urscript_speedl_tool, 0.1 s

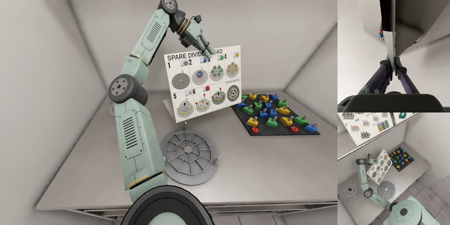R 187 158 573, 80 60 -6, -32 51 80, 3. Base. Camera 508, 0 68 73, 100 0 0

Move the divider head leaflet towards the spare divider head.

speedl(in_tool([0.074, 0.076, -0.143, -0.11, -0.09, -0.09]), a=5)
rq_move(255)
set_base([0.000, 0.000, 0.00])
